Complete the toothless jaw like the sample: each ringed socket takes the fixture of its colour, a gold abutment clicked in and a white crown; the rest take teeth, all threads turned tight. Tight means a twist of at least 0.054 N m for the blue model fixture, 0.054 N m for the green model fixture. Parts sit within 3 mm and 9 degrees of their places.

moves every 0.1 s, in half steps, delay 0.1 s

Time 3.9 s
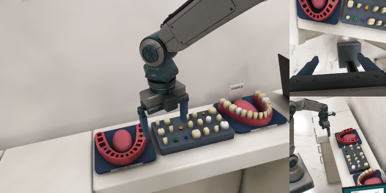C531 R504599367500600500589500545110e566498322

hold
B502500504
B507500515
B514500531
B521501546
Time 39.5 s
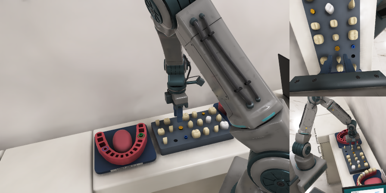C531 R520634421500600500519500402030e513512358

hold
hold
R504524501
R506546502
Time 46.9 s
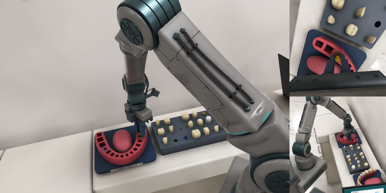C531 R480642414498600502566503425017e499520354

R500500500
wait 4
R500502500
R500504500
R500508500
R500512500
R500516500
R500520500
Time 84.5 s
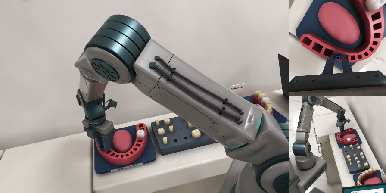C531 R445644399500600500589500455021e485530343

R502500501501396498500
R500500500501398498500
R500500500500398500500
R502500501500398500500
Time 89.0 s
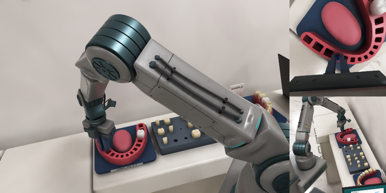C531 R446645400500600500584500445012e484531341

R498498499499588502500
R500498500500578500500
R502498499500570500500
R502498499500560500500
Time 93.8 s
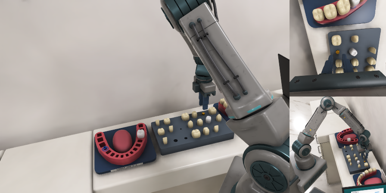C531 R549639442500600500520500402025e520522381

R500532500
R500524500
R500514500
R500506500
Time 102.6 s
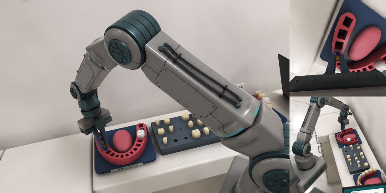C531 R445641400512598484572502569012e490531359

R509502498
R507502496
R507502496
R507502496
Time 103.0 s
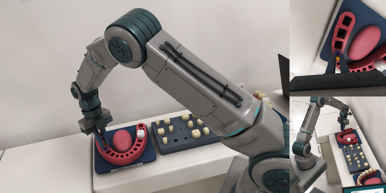C531 R446640400512598485572502569012e491531359

R505502495
R499502496
hold
R501502498
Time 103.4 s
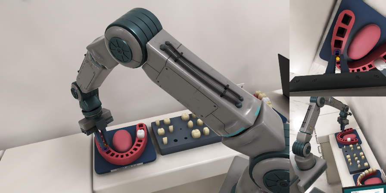C531 R447640399512598485572502569012e491530358

hold
hold
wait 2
R499502498
R495502497
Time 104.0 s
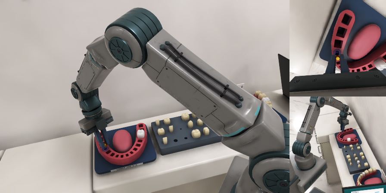C531 R447640399512598485572502569012e491530358

R492502498
R490504497
R492504500
R491504502
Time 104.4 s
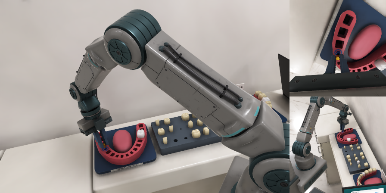C531 R446640399513598484572502569012e490531358

R493504504
hold
hold
R499502502
R502502501
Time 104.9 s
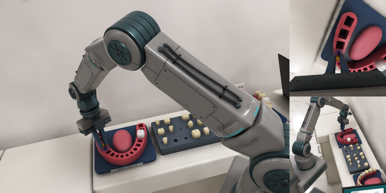C531 R445640399513598484572502569012e490532359

hold
R502502499
R502502501
R501504502
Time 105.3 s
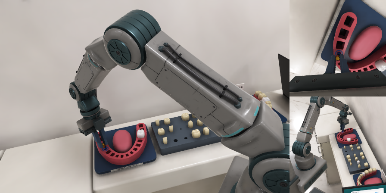C531 R445640399512598484572502569012e490531359

R501504504
R502504507
hold
R504504507
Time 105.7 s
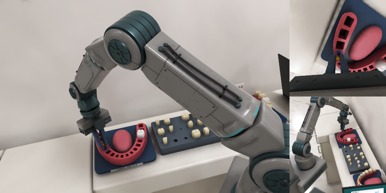C531 R445640399512598484572502569012e490532359

R506504510
hold
R502500501
R502500499
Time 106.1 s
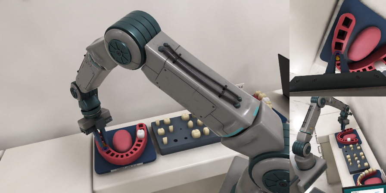C531 R445641400512598484572502569012e490532360

R502502499
hold
R502504499
hold
R501504498
hold
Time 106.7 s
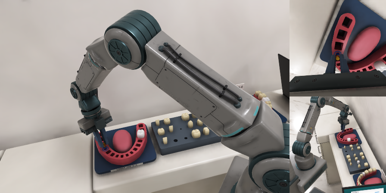C531 R445641400512598485572502569012e490531359

hold
hold
R500500500
R500502500
R500502500499500502500
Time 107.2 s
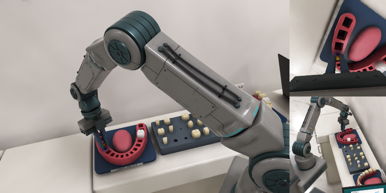C531 R445641400512598484572502569012e490532359

R500504500
hold
R501506498
hold
R501504498
hold
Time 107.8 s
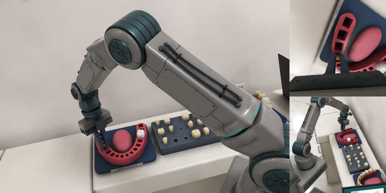C531 R445642400511598485572503569012e490532359

R500502500
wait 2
R501504498
hold
R498502499
R499504502
R502502501
hold
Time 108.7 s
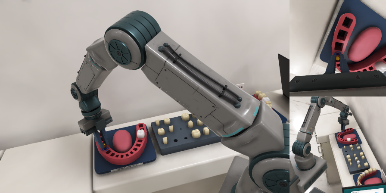C531 R445642400512598484572503569012e490532360

R502502499
hold
R503504497501500498500
R501502496
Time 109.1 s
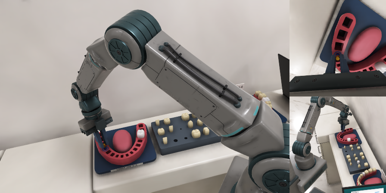C531 R445642400511598485572503569012e490531359

hold
R499504496
R499504498
hold
R496502499
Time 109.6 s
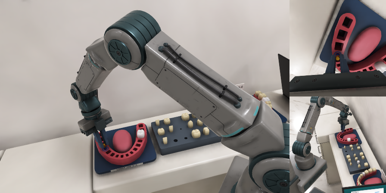C531 R445642400512598485572502569012e490532359

hold
R498504501
R497504503
hold
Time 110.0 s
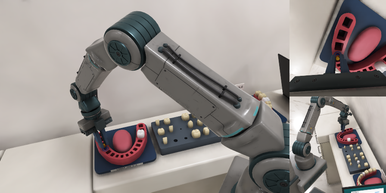C531 R445642400512598485572502569012e490532359

R499504504
R500500500500500500500
hold
hold
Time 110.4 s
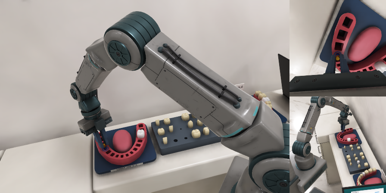C531 R445642400513598484572502569012e490532359

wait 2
R498504501
R498506501
R499510502
R499516502
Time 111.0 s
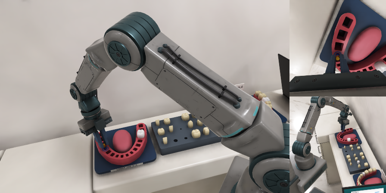C531 R445642400513598484572502569012e489532360

R499520502
R499522502
R500522500
R500520500
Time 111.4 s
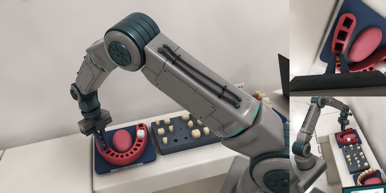C531 R445642400512598484572502569012e489533360

hold
hold
R500508500
R500500500
R500498500
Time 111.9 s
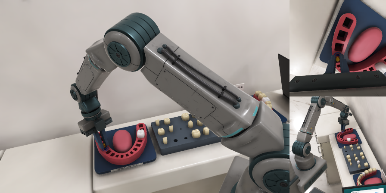C531 R445642400513598484572502569012e489533360

R500498500500500500510
R500498500500500500509
hold
hold
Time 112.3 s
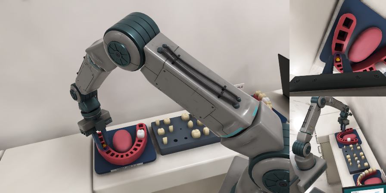C531 R445642400512598485572502569021e490532360

R500498500
R500490500
R500482500
R502486501
hold
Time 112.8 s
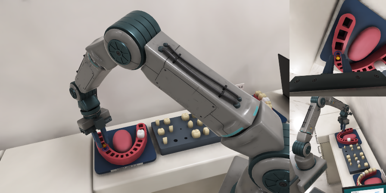C531 R445640400512598484572502569021e490531359

hold
R500500500500500500480
hold
hold
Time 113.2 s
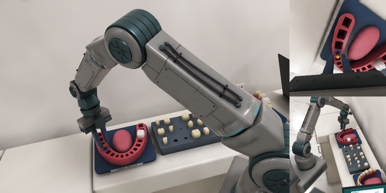C531 R445639400512598484572502569015e490531359

hold
hold
R500506500
R500512500
R500514500
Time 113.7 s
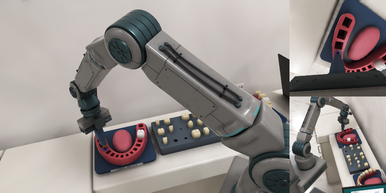C531 R445640400512598484572502569000e490531359

R500514500
R500518500
R500522500
hold
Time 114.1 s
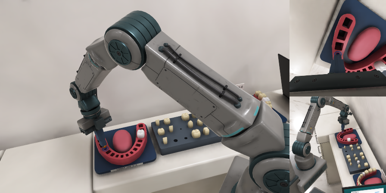C531 R445641400512598485572502569000e490532359

hold
R502508501
R502498499500500500520
R502496501
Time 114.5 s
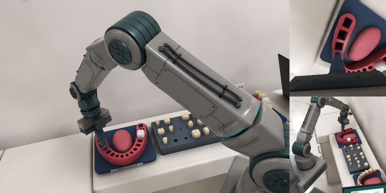C531 R445641400512598484572502569003e490532360

R500498500500500500500
hold
hold
R500508500
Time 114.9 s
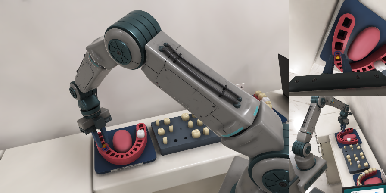C531 R445640400512598484572502569020e490532359

R500514500
R500512500
R500506500
hold
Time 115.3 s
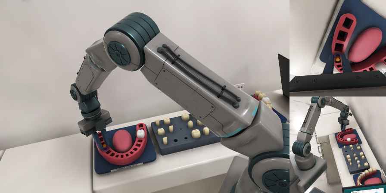C531 R445643400512598484572502569020e490533360

hold
R500500500500500500480
hold
hold
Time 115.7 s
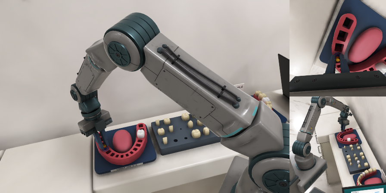C531 R445643400512598484572502569012e489533360

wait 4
R500498500
R500496500
hold
hold
R500500500
hold
hold
hold
R500500500500500500510
R500500500500500500509
hold
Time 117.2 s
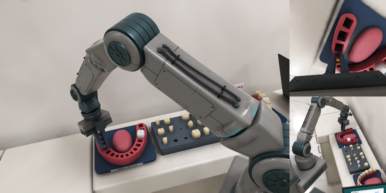C531 R445643400512598484572502569021e489533360

hold
R502492501
R502474501
R510460503
